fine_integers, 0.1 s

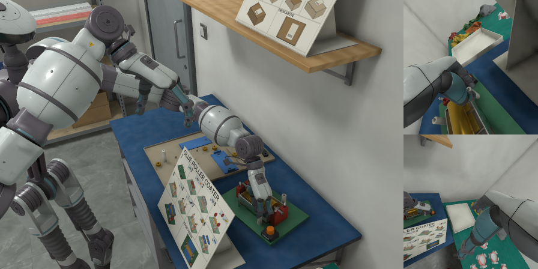R 637 -106 645, 0 0 -100, 100 0 0, 119, tips 21 -14 152, 30 130 154, 6 130 155. L 826 175 82, 1 -4 -100, -70 71 -4, 8, tips 21 -44 153, 30 -72 154, 6 -73 155. Base. Camera 1058 -808 1118, -34 76 -56, 92 38 -6
63700,-10579,64532,-22186,-22173,-21,11900,2127,-1357,15191,2995,12957,15361,573,13025,15452,82586,17475,8194,-11860,29083,-616,831,2115,-4368,15265,2992,-7168,15427,555,-7312,15458,0,0,0

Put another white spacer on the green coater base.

63684,-10575,64547,-22185,-22171,-21,11900,2125,-1353,15192,2996,12954,15362,572,13023,15453,82592,17481,8158,-11859,29078,-616,0,2100,-4727,15176,2986,-6978,15400,566,-6995,15324,11,-6,-1
